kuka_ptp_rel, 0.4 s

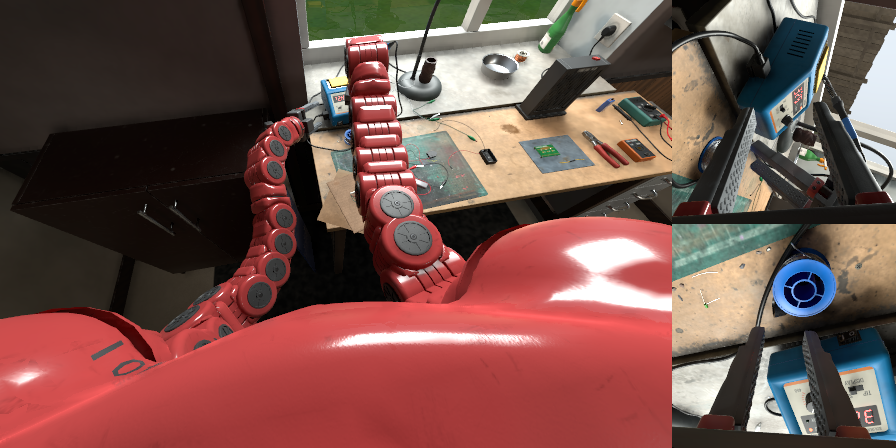R joints -14 29 10 6 -4 -31 15, 796 -211 47, 28 -11 -95, 37 93 0, 33. L joints 24 12 -30 17 -4 -19 -116, 801 -71 90, 77 -55 -33, 42 5 90, 50. Torso joints 502. Camera 147 -12 586, 44 -8 -89, -18 -98 0

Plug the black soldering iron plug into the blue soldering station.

R: PTP_REL {A1 1.22, A2 0.50, A3 -0.79, A4 -1.95, A5 -0.45, A6 2.10, A7 0.12}
